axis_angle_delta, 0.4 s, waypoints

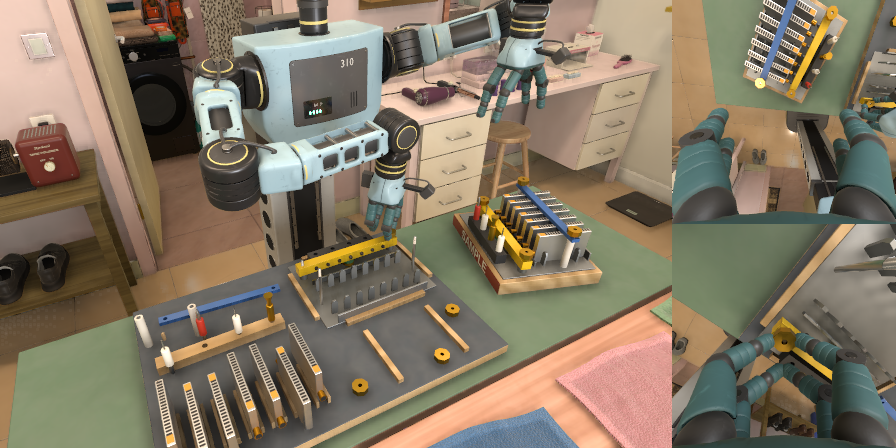R 350 -27 71, -7 -5 -100, 59 -81 0, 16, tips 18 -16 130, 19 17 130, -19 3 128, -19 -6 128. L 407 247 292, 0 0 -100, 0 -100 0, 112, tips 19 66 131, 19 -66 131, -19 -66 131, -19 66 131. Base. Camera 964 -510 607, -71 43 -56, 53 85 -3

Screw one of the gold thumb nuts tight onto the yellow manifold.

right position: -0.2 0.6 0.1; rotation: -0.01 -0.01 -1.00 21.3; gripper: 0.1; thumb: 0.0 2.8 -1.6; index: 0.0 -4.0 -2.7; middle: 0.0 -3.3 -2.7; ring: 0.0 3.2 -2.6
left position: 0.0 0.0 0.0; rotation: 0.28 -0.96 -0.03 0.1
